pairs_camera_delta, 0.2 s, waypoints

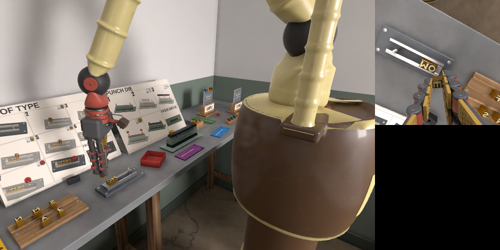R -274 135 711, -7 92 39, -13 38 -92, 16. Base. Camera 1332, 2 -93 -36

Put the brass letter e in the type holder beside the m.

position x=+17 y=-6 z=+16 rotation rx=+2.6 ry=-22.9 rz=-9.7 grip=-10 | base forward=+0 left=+0 turn_left=+0.0
